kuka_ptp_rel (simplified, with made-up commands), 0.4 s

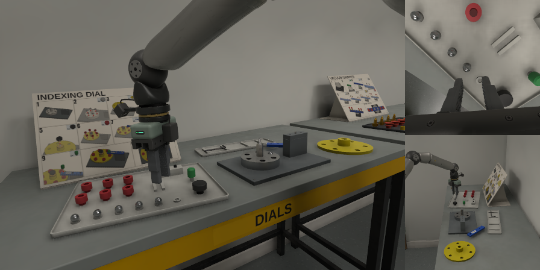R joints 36 46 -19 74 15 63 -10, 472 -455 73, -1 0 -100, -71 -70 0, 29. Torso joints 498. Camera 587 10 260, -42 -88 -22, -89 44 -6

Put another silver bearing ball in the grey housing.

PTP_REL {A1 -1.04, A2 1.88, A3 -0.62, A4 -1.51, A5 1.02, A6 -0.14, A7 0.51}
